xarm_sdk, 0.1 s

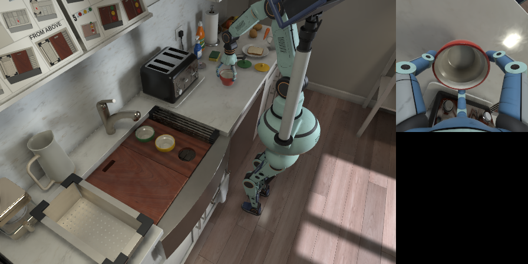R 387 -114 370, -1 -1 -100, -1 100 -1, 97, tips 0 -58 147, 49 28 147, -48 27 147. Base. Camera -139 1147 1299, 35 -59 -73, -87 -50 -1
arm.set_servo_cartesian([386.9, -113.9, 370.5, -179.7, -0.5, -179.6])
arm.set_gripper_position(580)
arm.move_thumb(0.0, -58.5, 146.6)
arm.move_index(48.9, 27.5, 146.8)
arm.move_middle(-47.8, 26.8, 146.6)
base.move(0.0, 0.0, 0.0)

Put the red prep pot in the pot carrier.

arm.set_servo_cartesian([383.1, -58.3, 367.5, -180.2, -0.5, -179.5])
arm.set_gripper_position(492)
arm.move_thumb(0.0, -31.6, 143.6)
arm.move_index(12.1, 6.9, 138.6)
arm.move_middle(-11.7, 7.2, 137.5)
